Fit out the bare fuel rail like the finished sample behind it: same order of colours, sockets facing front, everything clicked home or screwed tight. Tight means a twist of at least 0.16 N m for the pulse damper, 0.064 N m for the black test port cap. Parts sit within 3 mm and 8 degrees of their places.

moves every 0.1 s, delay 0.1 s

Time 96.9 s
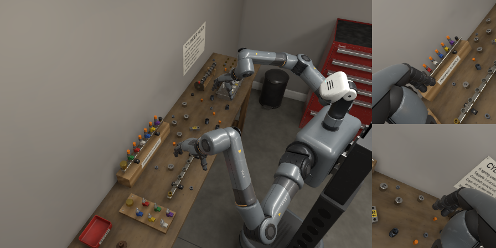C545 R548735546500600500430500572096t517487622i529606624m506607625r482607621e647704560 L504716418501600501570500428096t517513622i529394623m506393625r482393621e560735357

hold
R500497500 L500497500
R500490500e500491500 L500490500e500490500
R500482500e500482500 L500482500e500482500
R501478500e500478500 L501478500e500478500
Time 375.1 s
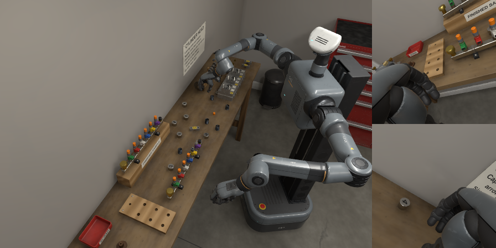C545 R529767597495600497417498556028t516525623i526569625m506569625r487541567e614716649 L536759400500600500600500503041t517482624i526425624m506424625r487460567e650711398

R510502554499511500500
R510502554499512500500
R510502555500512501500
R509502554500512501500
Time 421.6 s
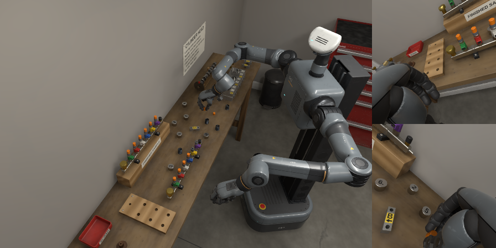C545 R524769550500600500407500536005t517535624i524557624m506557625r487542557e581721624 L536759400500600500600500503041t517482624i526425624m506424625r487460567e650711398

R489495447500494501500
R488495447500495501500
R488495447500495500500e485501451
R489495446499495501500e489501452
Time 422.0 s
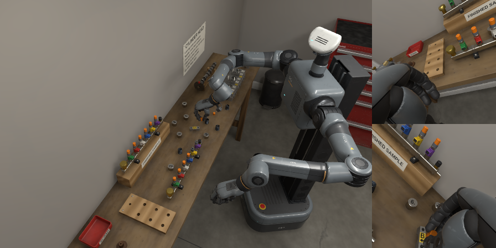C545 R518767526501600500404501529005t517535624i524557624m506557625r487542557e571722604 L536759400500600500600500503041t517482624i526425624m506424625r487460567e650711398

R489496447499495501500e493499453
R489496449500495501500
R490501457500496501500
R493506467499497501500
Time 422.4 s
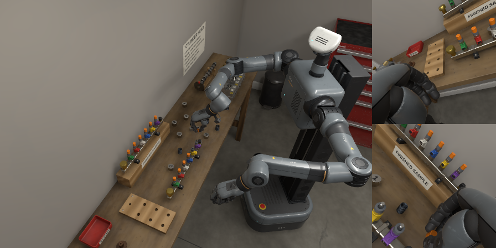C545 R512765501501600501402501521005t517535624i524557624m506557625r487542557e567720578 L536759400500600500600500503041t517482624i526425624m506424625r487460567e650710398

R496505483
hold
hold
hold
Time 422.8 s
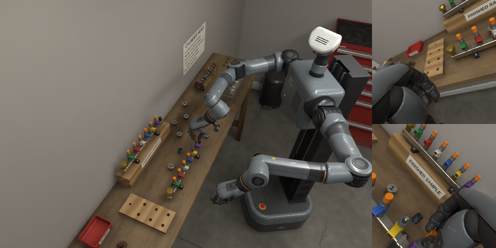C545 R511767494500600500402500519005t517535624i524557624m506557625r487542557e567720573 L536759400500600500600500503041t517482624i526425624m506424625r487460567e650711398

R501504501500499500500
R502508501
R501508501
R500505501
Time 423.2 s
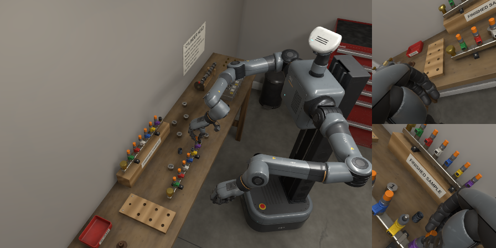C545 R511769495500600500402500518005t517535624i524557624m506557625r487542557e567721574 L536759400500600500600500503041t517482624i526425624m506424625r487460567e650711398

R500506501
R501508500
R500508500
R500507501
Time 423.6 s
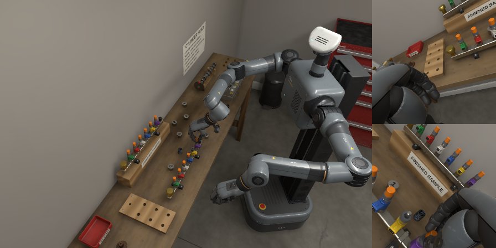C545 R511771495500600500402500518005t517535624i524557624m506557625r487542557e567722574 L536759400500600500600500503041t517482624i526425624m506424625r487460567e650711398

R500504501
hold
hold
hold
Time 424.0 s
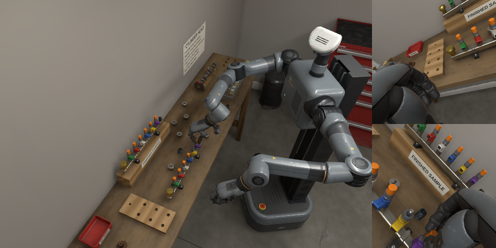C545 R511773495500600500402500518005t517535624i524557624m506557625r487542557e567723574 L536759400500600500600500503041t517482624i526425624m506424625r487460567e650711398

Rt500507498i500497499m500495498
R500501501t500501500i500501500m500499500
Rt500499500m500501500
R500500501t500499500i500501500m500502500
R500499500t500498500i500502500m500502500
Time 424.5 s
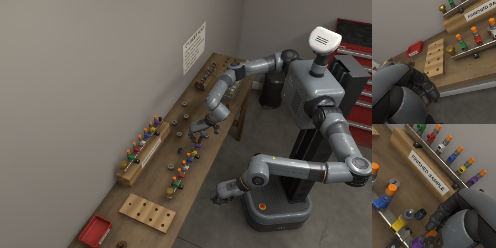C545 R511773495500600500402500518008t517533624i525558624m506558625r487542557e567723574 L536759400500600500600500503041t517482624i526425624m506424625r487460567e650711398

R500498500t500498500i500503500m500503500
R500495501t500492499i501509500m500510499r500499504
R499492501t500488499i501513500m500514499r500499505
R493490502499500497500t500489500i501512500m500512500r500498506
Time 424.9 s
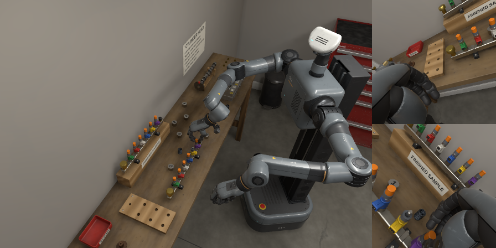C545 R511771495500600500402500518025t517526624i525567625m506568624r487541560e567722574 L536759400500600500600500503041t517482624i526425624m506424625r487460567e650711398

R486489504499500494500r500499505
R479493506499500494500t500497500r500500504
R478499506499500494500
R486506505499500496500r500500502
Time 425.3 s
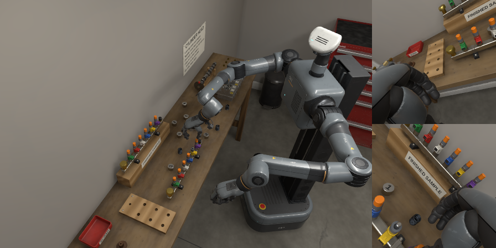C545 R504768497509600498402510518038t517519624i526574625m506574625r487540566e567720572 L536759400500600500600500503041t517482624i526425624m506424625r487460567e650711398

R495510502r500500501
R500512500e501509499
R501515500
R500518500
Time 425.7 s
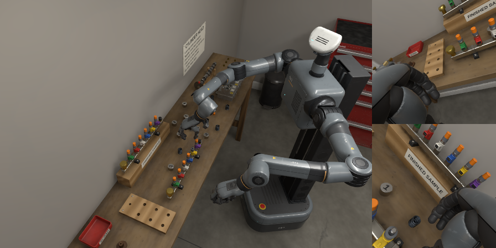C545 R503770497511599497402511518037t517520623i526574625m506574625r487540567e567721571 L536759400500600500600500503041t517482624i526425624m506424625r487460567e650711398

R499520501t500498501
R499521501
Rt501497501
Rt501497502
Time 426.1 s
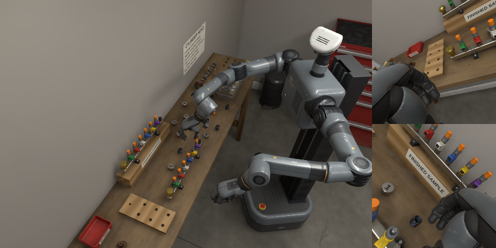C545 R502770497511599496402512517037t516521623i526574625m506574625r487540567e567721571 L537758400500600500600500503041t517482624i526425624m506424625r487460567e650711398

hold
R500518501t501499501i500498500m500497499
R500504501t501500500i500499500m500498499
R501488503t501505500i500497500m500496499r500500498
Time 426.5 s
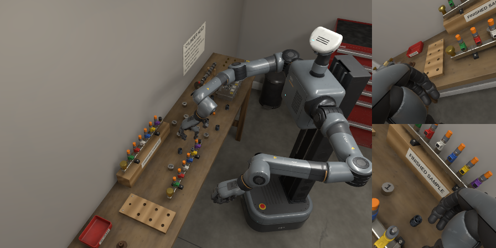C545 R503770497512599496402513518035t517521623i526573625m506573624r487540567e567721571 L537759400500600500600500503041t517482624i526425624m506424625r487460567e650711398

R505475512501498503500t500511498i500495499m500494499r500500497
R513471524500495503500t501513498i499493499m500493499r500500497
R520487537500493502500t500496501i500501501m500502501r500500502e500505547
R522506544500492501500i500503501e506515555
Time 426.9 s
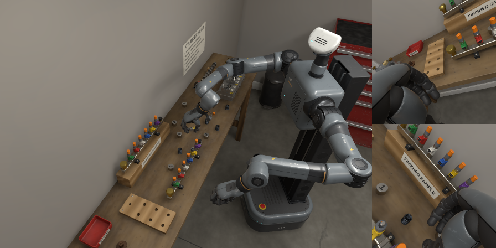C545 R506761504509600498401509513019t518532622i525568624m506567623r487540564e566719579 L536759399500600500600500503041t517482624i526425624m506424625r487460567e650711398

R521515546500492501500
R521517545500491501500
R523516544500491501500
R524515545500491501500
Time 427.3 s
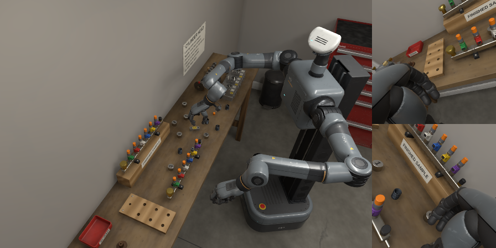C545 R516767523506600499400506500033t517522624i526571625m506571625r487540567e571724603 L535759400500600500600500503041t517482624i526425624m506424625r487460567e650711398

R523515545500491501500
R522515544500492501500
R522515545500492501500
R522515544499491500500e539494543
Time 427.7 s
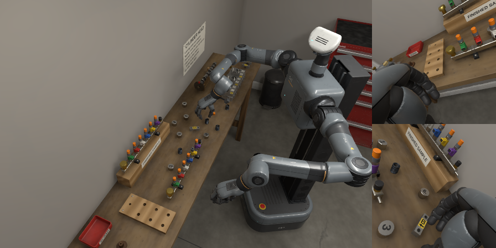C545 R526774543503600500401503487033t517522624i526571625m506572625r487540567e583724625 L536759400500600500600500503041t517482624i526425624m506424625r487460567e650711398

R522515545499491501500
R522515545500492501500
R522517544500492501500
R520520540500492501500
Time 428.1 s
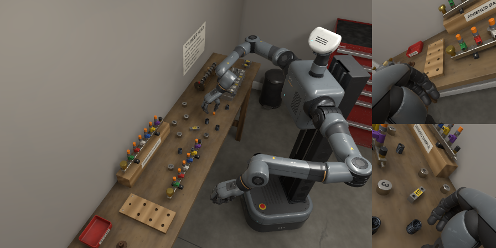C545 R536780562501600500403501474033t517522624i526571625m506572625r487540567e602719643 L536759400500600500600500503041t517482624i526425624m506424625r487460567e650711398

R514524529500494501500
R507525516
R502517506500499500500
hold
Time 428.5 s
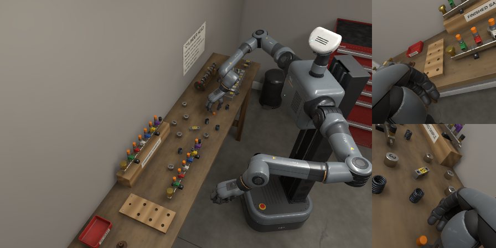C545 R542790573500600500406500467033t517522624i526571625m506572625r487540567e614713649 L536759400500600500600500503041t517482624i526425624m506424625r487460567e650711398

R500501500
hold
R501501500t500504500i500497500m500497500
R501507498t500506500i499495500m500495500
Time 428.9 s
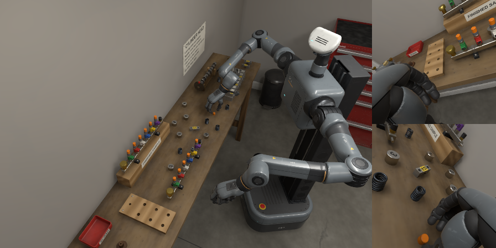C545 R542791573500600500406500467033t517522624i526571625m506571625r487540567e614714649 L536759400500600500600500503041t517482624i526425624m506424625r487460567e650711398

R502514497i499495500m500495500
R501514498t500505500i499494500m500495500
R500510499t500504500i499494500m500495500
R500505500t500504500i499494500m500495500
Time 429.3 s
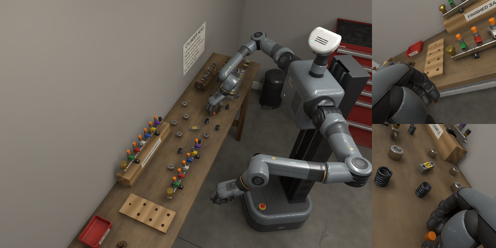C545 R542796572500600500406500467018t517529624i525563625m506564625r487540567e613717648 L536759400500600500600500503041t517482624i526425624m506424625r487460567e650711398

Rt499505500i499494500m500495500
Rt500505500i499494500m500495500
Rt500506500i499494500m500495500
Ri499493500m500494500
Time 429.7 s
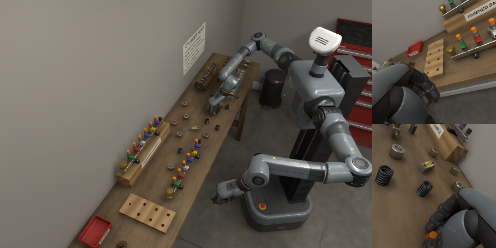C545 R542796572500600500406500467009t517532624i524557625m506559625r487540567e613717648 L536759400500600500600500503041t517482624i526425624m506424625r487460567e650711398

Rt500506498i500497499m500498499
Rt501511496i500496497m500497497r500500498
Rt501517494i500494496m500495496r500500497
Ri500494496m500494497r500500497
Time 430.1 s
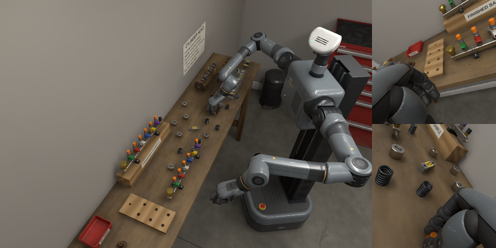C545 R542796572500600500406500467006t517534624i524554626m506558624r487540566e613717648 L536759400500600500600500503041t517482624i526425624m506424625r487460567e650711398

Rt501512496i500495497r500500497
R500501500t501513496i500495498m500492497r500500497
Rr500500497
R500498500r500500497
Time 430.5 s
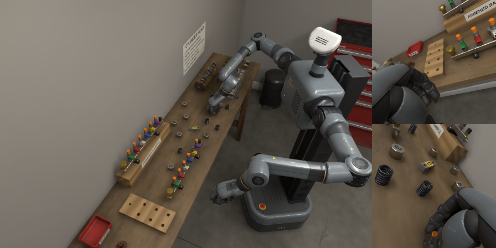C545 R542796572500600500406500467005t517535623i524554624m506558625r487540561e613717648 L536759400500600500600500503041t517482624i526425624m506424625r487460567e650711398

R500483499t501514496i500494498m500492496r500500497
R498467495t501511497i500495499m500492497
R493462481t501509497i500496499m500493497r500501498
R488467467500501500500
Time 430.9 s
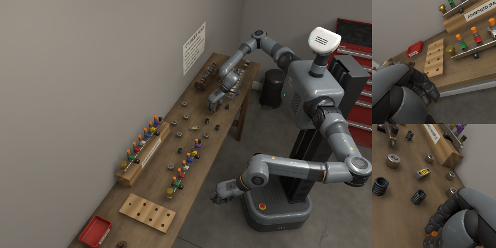C545 R541787570500600500406500467005t517535624i524554625m506558625r487540558e613714649 L536759400500600500600500503041t517482624i526425624m506424625r487460567e650711398

R483476457r500501499
R481484453500501500500m500494497r500501499
R481487451500501500500
R482486451
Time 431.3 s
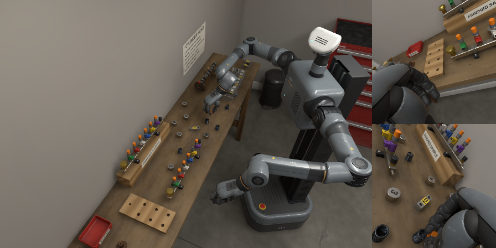C545 R532777549500600500405500469005t517535623i524554625m506558625r487542557e595723637 L536759400500600500600500503041t517482624i526425624m506424625r487460567e650711398

R482486450500501501500
R482486450500502501500
R482486451t500510497r500501500
R482486451500501501500
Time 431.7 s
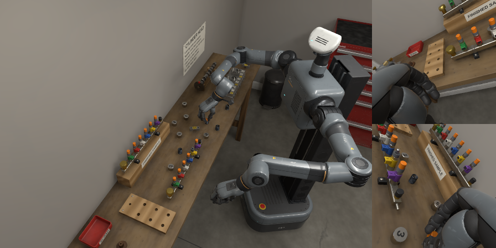C545 R525771530500600499404500471005t517535623i524554625m506558624r487542557e582726623 L536759400500600500600500503041t517482624i526425624m506424625r487460567e650711398

R482487452t501511497m500493497
R482486452500502501500t501513496i500495498m500492497
R482487452t501514495i500494497m500492496
R481489450500501501500t501514496
